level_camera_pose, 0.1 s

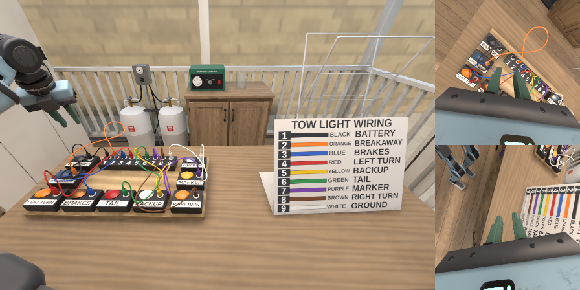R 427 251 118, -52 81 27, -43 -52 74, 21. L -464 253 485, -8 95 30, 89 -7 45, 26. Base. Head 17 35. Camera 1363, 0 58 81, 100 0 0
R607563279448581527457448574021 L384563371492595530589493545026 B500500500 E500500

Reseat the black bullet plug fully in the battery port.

L375573381478594527573498568026
